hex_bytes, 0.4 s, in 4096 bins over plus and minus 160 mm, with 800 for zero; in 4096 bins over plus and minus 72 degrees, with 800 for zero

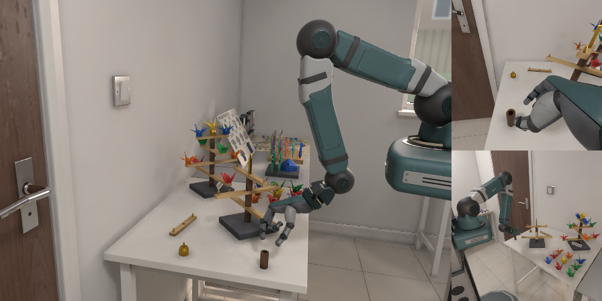R 134 435 838, -38 81 -45, -76 0 65, 19, tips 15 23 125, 15 71 125, 6 43 74. Base. Camera 506, 1 23 97, 100 -3 0

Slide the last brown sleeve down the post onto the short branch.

8047F89468198097DACE2800800800800800800800800800800800800
